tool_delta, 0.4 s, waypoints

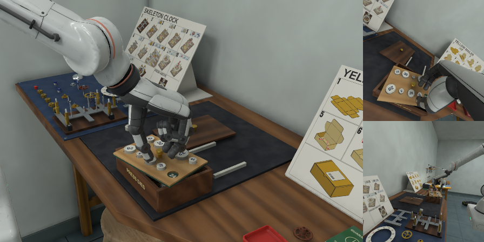R -44 435 718, 0 100 1, 87 0 49, 29, tips 21 41 176, 34 91 178, 9 91 178, -14 56 88, -31 57 79. Base. Camera 555, 0 45 89, 100 -1 0

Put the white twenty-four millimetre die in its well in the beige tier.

R570511489500500510501t500500500i500500500m500501500r500499504l501499504 B500500500
